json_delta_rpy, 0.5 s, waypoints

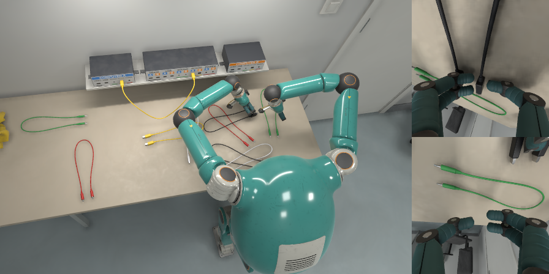R 451 -156 87, 9 -44 -89, 98 21 0, 19, tips 0 -19 130, 12 18 130, -12 18 130. L 530 -43 8, -15 -50 -85, 94 20 -28, 19, tips 0 19 129, 12 -17 130, -12 -18 131. Base. Camera -224 472 1347, 42 -18 -89, -20 -97 10

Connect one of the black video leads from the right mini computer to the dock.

{"right": {"position": {"x": 0.0, "y": 0.0, "z": -0.1}, "grip": 0.16, "thumb": {"thumb_x": 0.0, "thumb_y": 0.4, "thumb_z": -0.8}, "index": {"index_x": 0.0, "index_y": -0.3, "index_z": -0.1}, "middle": {"middle_x": 0.0, "middle_y": -0.1, "middle_z": 0.1}}, "left": {"position": {"x": -0.1, "y": 0.1, "z": 1.6}, "rotation": {"roll": 0.0, "pitch": 0.1, "yaw": 0.0}, "grip": 0.04, "thumb": {"thumb_x": 0.0, "thumb_y": -6.3, "thumb_z": 0.0}, "index": {"index_x": 0.0, "index_y": 8.1, "index_z": 0.0}, "middle": {"middle_x": 0.0, "middle_y": 8.7, "middle_z": -0.6}}, "base": {"forward": 0.0, "left": 0.1, "turn_left": 0.0}}
